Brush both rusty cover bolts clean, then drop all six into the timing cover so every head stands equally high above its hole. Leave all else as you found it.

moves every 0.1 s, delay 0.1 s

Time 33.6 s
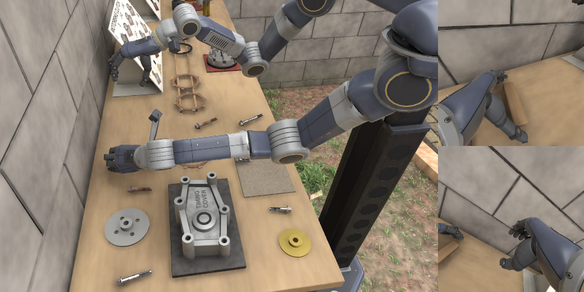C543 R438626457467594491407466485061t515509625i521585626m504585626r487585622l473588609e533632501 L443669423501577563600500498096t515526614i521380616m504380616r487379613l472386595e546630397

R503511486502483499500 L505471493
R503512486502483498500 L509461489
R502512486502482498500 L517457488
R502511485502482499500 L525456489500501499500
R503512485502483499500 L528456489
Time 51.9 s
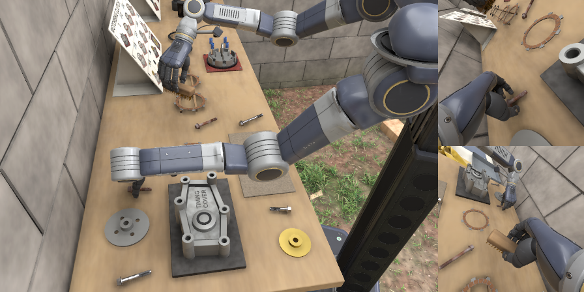C543 R471641474493599487456485412026t515524624i522565625m504565626r488565622l472561609e558609510 L447675397483598498511500401017t515476625i515432625m506457574r490460566l479461560e530627380

Lt500493499i500505500
Lt501493499i501505500
Lt501494499i501505500
L501500500i501506500
Lt500497500i500506500
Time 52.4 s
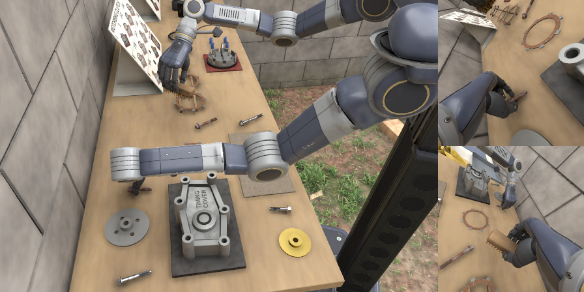C543 R471641474493599487456485412026t515524624i522565625m504565626r488565622l472561609e558609510 L447674397483598498511500401004t515467624i515438626m506457574r490460566l479461560e531627380

Lt500497501i500506500
Lt500497500i501507499
Lt500499500i501504499
Lt500495498i501508497m500500499r500500499l500500499
Rt502532489m500492498l500499500 Lt501490496i502511496m500500497r500500497l501500497
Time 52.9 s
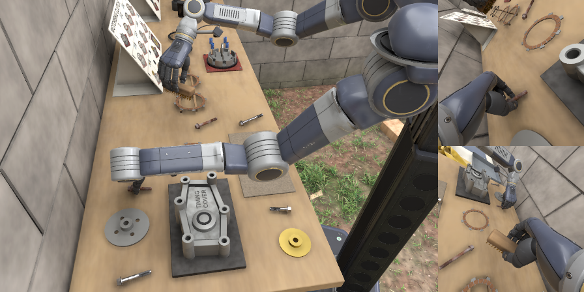C543 R471641474493599487456485412026t515524624i522565625m504565626r488565622l472561609e558609510 L447674398483598498511500401000t515465625i516443626m506457574r490460566l479461560e530627380

R501499500 L502499499t501488496i502512496
R503496504 L502492499t501488496i502512496m500500497r500500497
R504492509 L503484502500499501500t501490497i502510497m500500497r500500497l501500497
R507487517 L510479512500495501500t501493498i501507498m500500497
R510482525 L520480524500490500500t501495498i501505498m500500497r500500497
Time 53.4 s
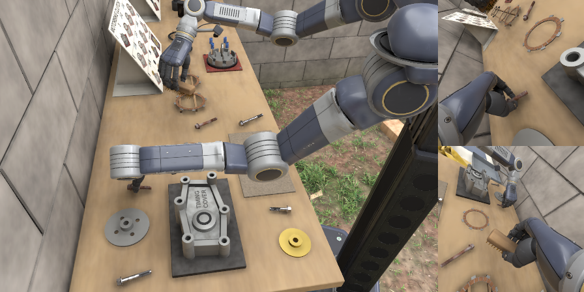C543 R471640476493599487456485411026t516524625i522566626m504565626r488564622l472561609e558609511 L447671398482598498511500401000t515464624i516444626m506456570r490460562l479461557e531627381

R511479529 L528488534500486500500t501494498i501506498m500500497r500499498l500499498
R510481527 L532496540500485500500t501492498i501507498
R507486520e502489510 L533500542500484500500t501491497i501508497m500499498r500499498e539517513
R504491511 L533500542500484500500t501490497i501510497m500499498l500499498
R503496505 L533500541501484499500t501489497i501511496m500499497r499499498
